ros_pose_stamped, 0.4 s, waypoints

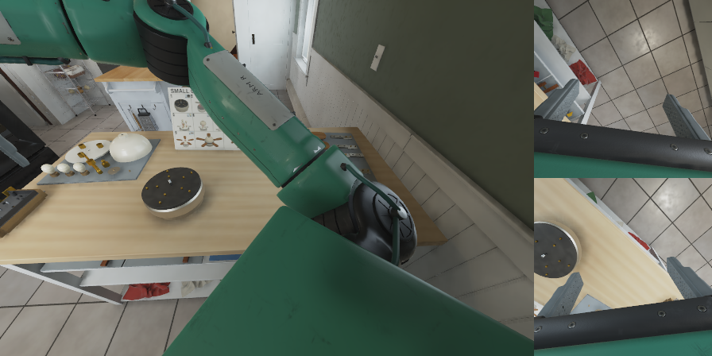R 605 47 367, 0 0 -100, 0 100 0, 110. L 479 465 366, 0 0 -100, 0 100 0, 110. Base. Head -55 45. Camera 100 -65 570, 41 -58 -71, -82 -58 0
right_pose: {position: {x: 0.6048, y: 0.0468, z: 0.3674}, orientation: {x: 0.000, y: -1.000, z: 0.001, w: 0.001}}
right_gripper: {position: 0.1100}
left_pose: {position: {x: 0.4786, y: 0.4652, z: 0.3660}, orientation: {x: 0.000, y: -1.000, z: 0.001, w: 0.000}}
left_gripper: {position: 0.1100}
base: {forward: 0.0000, left: 0.0000, turn_left: 0.000}
head: {pan: -0.957, tilt: 0.786}

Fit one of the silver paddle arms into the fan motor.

right_pose: {position: {x: 0.6053, y: 0.0471, z: 0.3672}, orientation: {x: 0.000, y: -1.000, z: 0.002, w: 0.001}}
left_pose: {position: {x: 0.4791, y: 0.4656, z: 0.3657}, orientation: {x: 0.000, y: -1.000, z: 0.002, w: 0.001}}
base: {forward: -0.0213, left: -0.0329, turn_left: 0.023}
